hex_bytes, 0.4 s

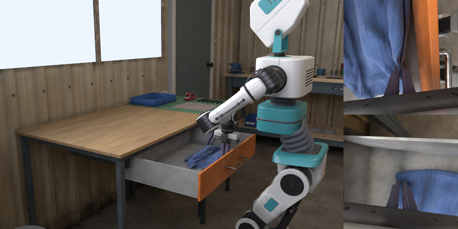R 229 634 1995, -34 91 22, 78 41 -48, 8. L 282 641 1725, -6 100 4, 85 7 -53, 8. Base. Camera 1303, 0 22 98, 100 0 0

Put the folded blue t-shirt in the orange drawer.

80E81183E800800800F50800800800800800800F76800800800
